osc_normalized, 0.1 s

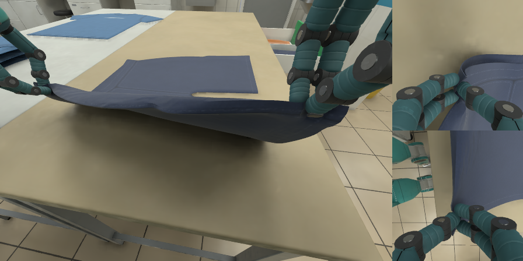R 303 -105 362, -7 2 -100, 99 -15 -8, 0, tips 0 -6 146, 12 4 147, -12 5 147. L 455 300 285, 18 -3 -98, 97 -16 18, 0, tips 0 8 146, 12 -6 148, -12 -5 148. Base. Head 0 46. Camera 189 0 435, 70 0 -72, 0 -100 0

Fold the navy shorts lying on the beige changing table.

[-0.020, 0.005, 0.045, 0.004, 0.022, -0.004, 1.00, 0.000, 0.000, 0.000, 0.000, 0.000, 0.000, 0.000, 0.000, 0.000, -0.043, 0.004, 0.021, 0.000, 0.000, 0.000, 1.00, 0.000, 0.000, 0.000, 0.000, 0.000, 0.000, 0.000, 0.000, 0.000, 0.000, 0.000, 0.000, 0.000, 0.000]
